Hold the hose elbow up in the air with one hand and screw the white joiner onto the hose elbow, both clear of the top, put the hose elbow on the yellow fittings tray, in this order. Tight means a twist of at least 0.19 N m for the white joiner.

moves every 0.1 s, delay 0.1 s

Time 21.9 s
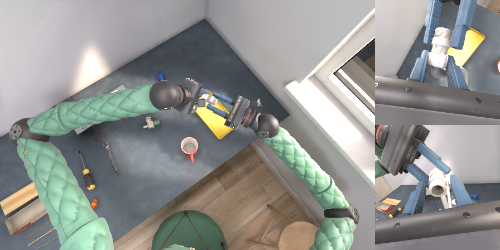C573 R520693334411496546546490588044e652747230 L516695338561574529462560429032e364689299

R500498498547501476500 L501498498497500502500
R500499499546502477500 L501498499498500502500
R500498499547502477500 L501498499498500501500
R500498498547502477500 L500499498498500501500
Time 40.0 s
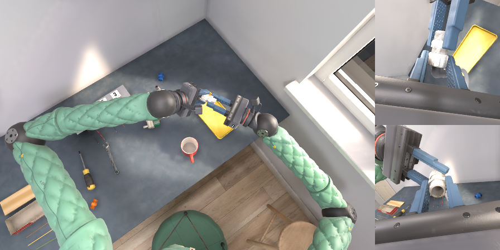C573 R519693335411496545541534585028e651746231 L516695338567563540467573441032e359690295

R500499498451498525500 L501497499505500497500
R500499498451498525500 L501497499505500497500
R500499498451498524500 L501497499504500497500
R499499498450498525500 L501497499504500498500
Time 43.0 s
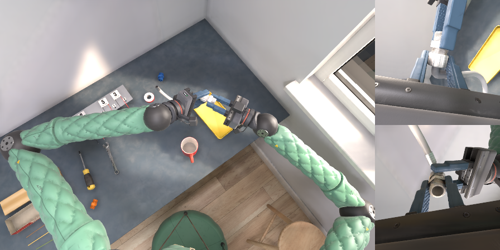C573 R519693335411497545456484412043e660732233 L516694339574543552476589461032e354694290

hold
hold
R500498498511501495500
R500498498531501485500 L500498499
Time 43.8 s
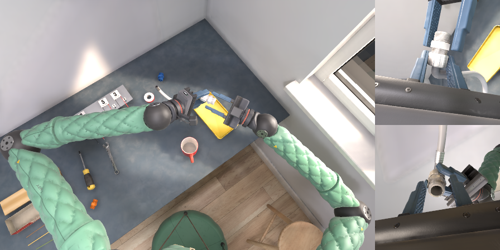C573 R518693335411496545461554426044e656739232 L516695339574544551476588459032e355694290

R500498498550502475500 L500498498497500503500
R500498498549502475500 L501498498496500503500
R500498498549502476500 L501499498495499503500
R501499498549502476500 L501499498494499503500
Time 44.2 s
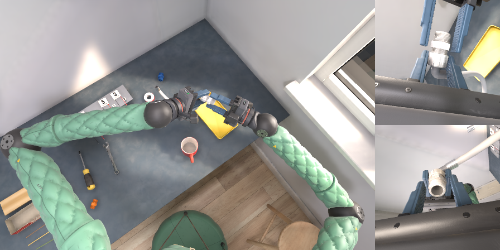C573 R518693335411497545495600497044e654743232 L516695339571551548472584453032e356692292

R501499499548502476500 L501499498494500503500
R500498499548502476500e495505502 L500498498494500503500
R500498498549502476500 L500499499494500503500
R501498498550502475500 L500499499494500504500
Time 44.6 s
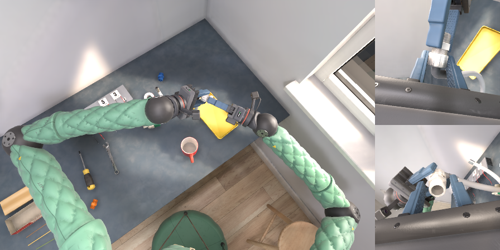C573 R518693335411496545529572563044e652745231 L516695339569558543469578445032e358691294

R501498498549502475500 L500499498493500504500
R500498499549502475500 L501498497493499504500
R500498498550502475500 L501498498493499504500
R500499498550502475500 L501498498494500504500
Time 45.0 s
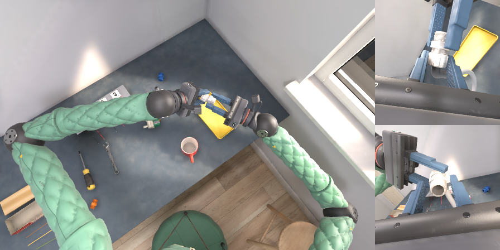C573 R518693335411497545545509589044e651747231 L516695338566565538466571438032e361689296

R500499498549502476500 L500499498494500503500
R500498498550502475500 L500499498494500503500
R500498498549502475500 L500498498494500503500
R501498499549502475500 L501498498495500503500e508496507
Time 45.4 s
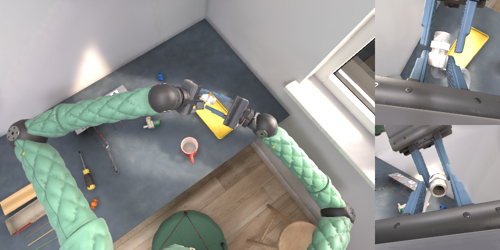C573 R518693335411497545533426559044e650748231 L516695338562572531462562431032e363688298

R501498499549502475500 L501498498496500503500
R501498498549501476500 L501498498496500503500
R500498498548501476500 L500498498497500502500
R500499499549502475500 L500499499497499501500
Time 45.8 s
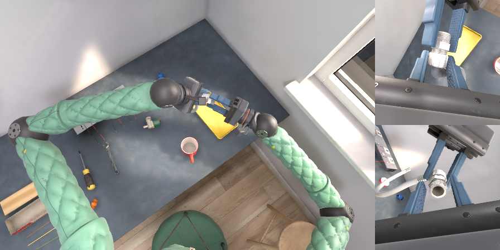C573 R519693335411496545504400500044e649749231 L516695338560576527460556428032e365686300

R500498498550502475500 L500499499498499501500
R501498498549502475500e498500500 L501498498499500501500
R501499498538502481500
R501498498519501490500
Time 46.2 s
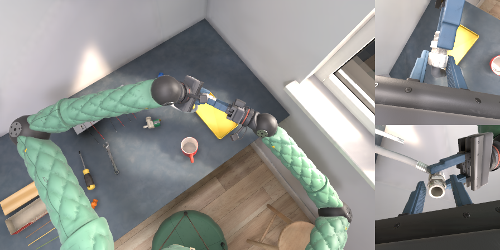C573 R519693335411496545468433432044e649749231 L516695338559577525460554426032e365686301

R500499498
hold
R500499499500500501460
R501498499500500500460
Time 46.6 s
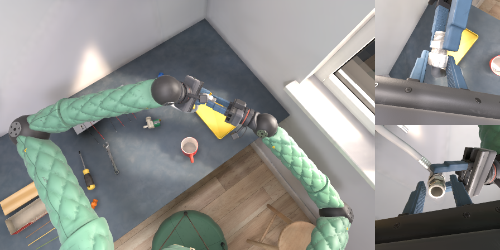C573 R518693335411497545467437430043e649749231 L516695338559577525460554426032e365686300

R501498498500500500460
R500498498500500500490
R500498498489500506490 L500499499501500500500
R500498498470499516490 L500499499503500499500
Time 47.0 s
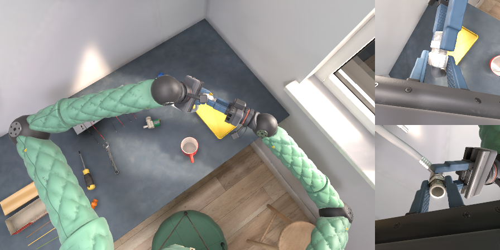C573 R518693335411497545469432434028e649749231 L516695338559577525460554426032e365686300

R501498498456498523500 L501498499505500498500
R501498498453498524500 L501498499505500498500
R501498498452498525500e500499502 L501498499504500498500
R500498498452498525500 L501498499504500498500
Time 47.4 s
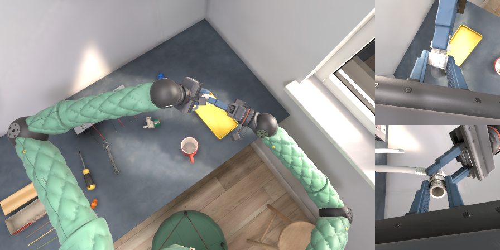C573 R518693335411497545501400495028e649749231 L516695338561573530462560430032e363687299

R501498498451498525500 L501497499505501498500
R500498498451498525500 L500497499505501498500
R500499498451498525500 L500497499505500497500
R500499498451498525500 L500497499505500497500
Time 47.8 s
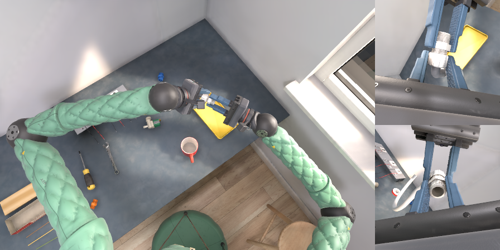C573 R518693335411497545534429561028e650747231 L516695338563569534464566434032e362688297

R501499498450498525500 L501497499505500498500
R501499498451498525500 L501497499504500498500
R500499498451498525500 L501497499504500497500
R500499498451498524500 L500497499505500497500
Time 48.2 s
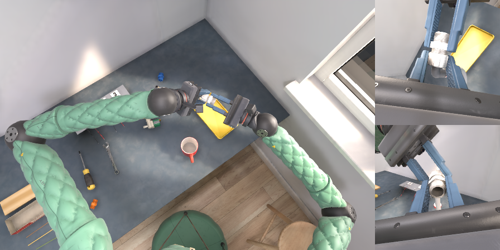C573 R518693335411496545545493589028e651747232 L516695338565566538465570438032e360689296

R500499497450498525500 L500497499505500497500
R500499497451498525500 L501497499505500498500
R500499497451498525500 L501497500505500498500
R500499497452498525500 L501497500505500497500
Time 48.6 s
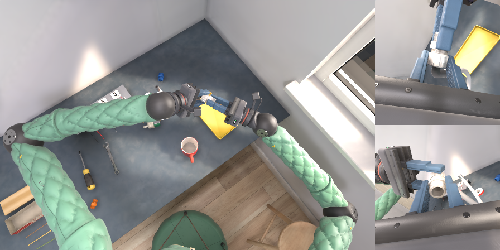C573 R518693335411496545527575560028e652746232 L516695338568560542468576444032e358690294

R500499497450498525500 L501497500505500497500
R499499497451498524500 L501497500504500497500
R499499497451498525500e502495502 L501498500505499497500
R499499497451498525500 L501498500505499498500
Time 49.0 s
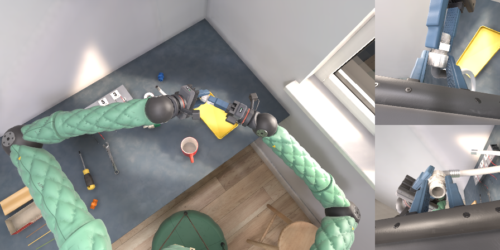C573 R518693335411497545491599491028e653743232 L516695338571554546471581450032e357691292

R500498497452498524500 L501498500505500498500
R500498497450498525500 L501498500505500498500
R500498497454498524500 L501499500504499498500
R500498497459498521500e501495502 L501499500504499498500
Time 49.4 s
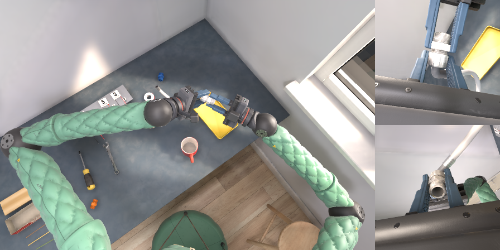C573 R518693335411497546465568436028e655740232 L516694338572549548473585454032e355693291

R500498497465498518500 L501499500504500499500
R500497497473499514500 L501499500503500499500
R500498497482499510500
R500497497491499505500
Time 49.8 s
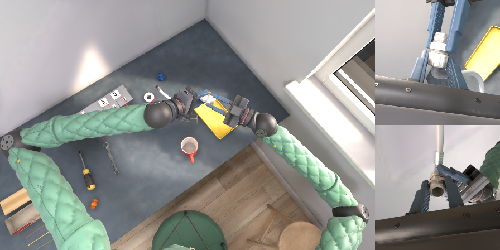C573 R518693335411497546455523414028e657737232 L516694339573546550475587457032e355693290

hold
hold
hold
hold
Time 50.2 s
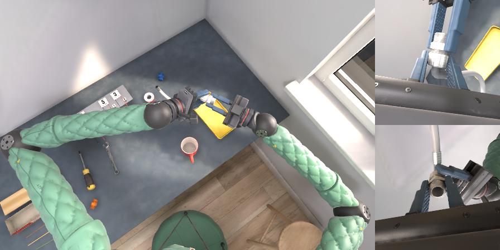C573 R518693335411497545455518413028e657737233 L516694339573547550474586457032e355693290

R500497498500500501532
hold
L501499499
R501498498499499500500
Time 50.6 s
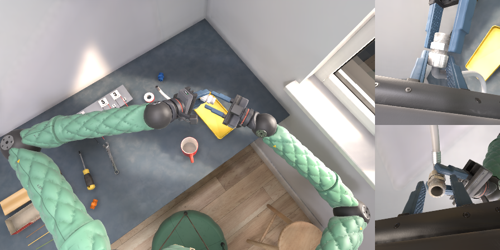C573 R518693335411496545455518413060e657737232 L516694339573545551475587458032e355694290

hold
R500498498500500500500
R508499494
R523499486
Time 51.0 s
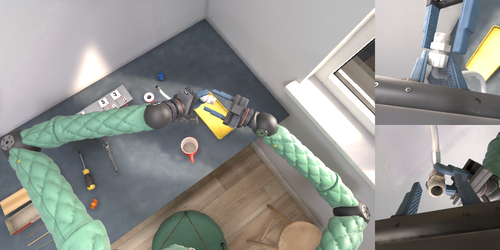C573 R519693334411497545455517412060e658737231 L516694339573545551475587458032e355694290

R538498480
R546497477
R548494478 L500500497498500501500
R547490480 L497503495494500504500
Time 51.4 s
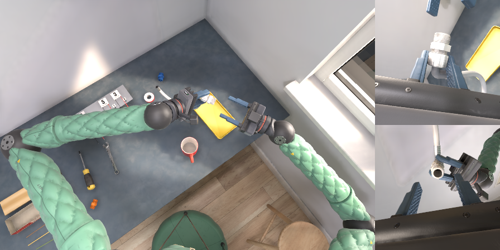C573 R540692325411497545455517412060e667739216 L516695338573548550474586456032e355693290

R542489484 L494506494490500506500
R534490487 L494509492487500507500
R522493492 L494510491485500508500
R510495496 L494510490484501508500
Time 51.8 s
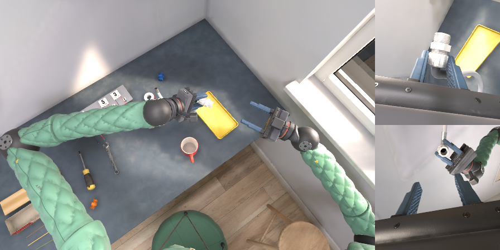C573 R552689321411497545455517412060e673738205 L514699336568562540467574442032e355691291

L494510491483501508500e509494509
L494511491483501509500e511496511
L495511491483501509500e513498512
L496512492483500509500
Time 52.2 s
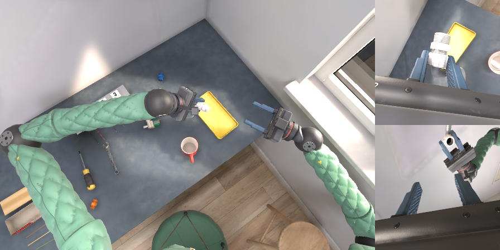C573 R553689321411497545455517412060e673739204 L511704332560577522458553426032e358689294

L497512492483500510500
L497513492483501509500
L497512493483501509500
L497511493483501509500
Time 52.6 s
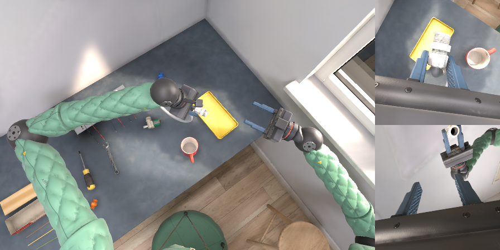C573 R553689321411497545455517412060e673738204 L509710330549587500452526416032e363689299

L497509494485500508500
L497508495487500507500
L498506495490500505500
L499504495493500504500
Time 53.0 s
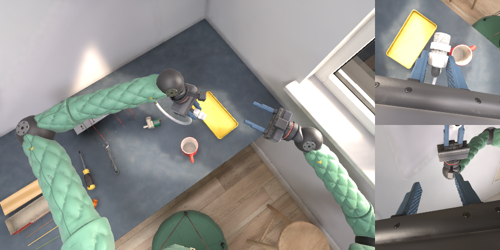C573 R553689321411497545455517412060e673738204 L508715328539590481450503413032e368690302

L499502497496500503500
hold
hold
hold
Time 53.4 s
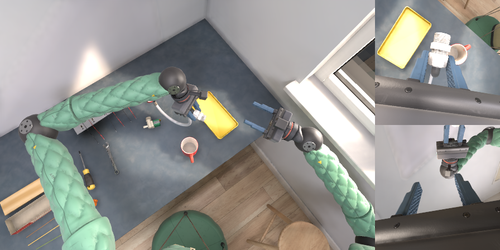C573 R553688321411497545455517412060e674738204 L508716327538590478450500413032e369691303

hold
hold
R501499499
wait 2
R500499499
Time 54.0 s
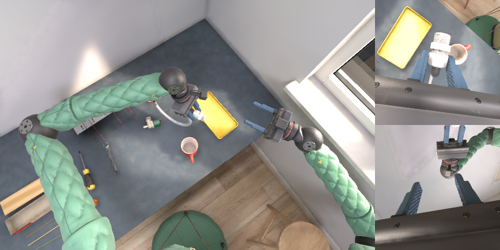C573 R553689321411497545455517412060e673739204 L508716327538590478450500413032e369691303

hold
L501500500
L503510504e506503504
L505521509
L508529514
L510533516500501500500
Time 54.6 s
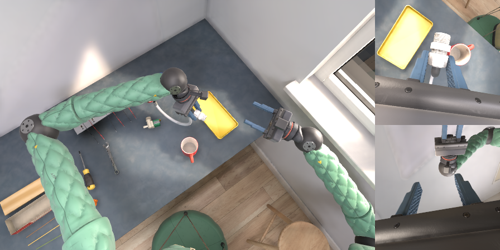C573 R553689321411497545455517412060e673739204 L510724331538590478450500413032e371693304

L512535519
L513534522
L514533524
L515533524
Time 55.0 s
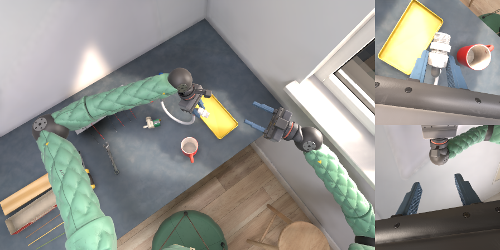C573 R553689321411497545455517412060e673739204 L515739341538590477449499414032e378700307

L515533524e524514511
L514530523
L513529522
L512530520
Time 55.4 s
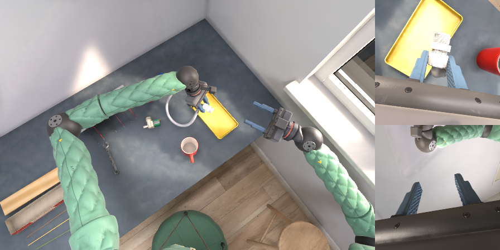C573 R553689321411497545455517412060e673738204 L522754351537590477449499414032e386706311

L511528518
L510526516
L508525513
L507524511
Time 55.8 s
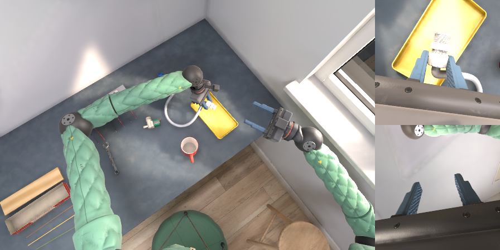C573 R553689321411497545455517412060e673738204 L526765358537590477449499414032e393712313

L505520508
L504518505
L502516502
L500512500
